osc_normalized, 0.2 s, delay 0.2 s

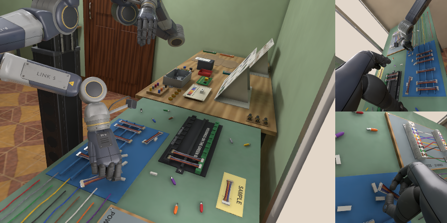R 370 -369 27, -5 8 -100, 76 -65 -9, 2, tips 19 34 106, 19 58 108, 7 44 64, -10 42 57, -22 42 52. L 249 39 319, 10 -24 -97, -37 89 -26, 96, tips 15 12 123, 21 -106 124, 4 -106 125, -13 -107 122, -28 -104 102. Base. Camera 633 -815 490, -24 87 -44, 94 33 12

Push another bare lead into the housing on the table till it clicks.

[0.125, 0.056, 0.111, -0.031, -0.014, 0.226, 1.00, 0.000, 0.000, 0.000, 0.000, 0.000, 0.000, 0.000, 0.000, 0.000, 0.000, 0.000, 0.000, 0.000, 0.000, 0.000, 0.000, 0.000, 0.000, 0.000, 0.000, 0.000, -1.00, 0.000, 0.000, 0.000, 0.000, 0.000, 0.000, 0.000, 0.000, 0.000, 0.000, 0.000, 0.000, 0.000, 0.000, 0.000, 0.000, 0.000, 0.000]
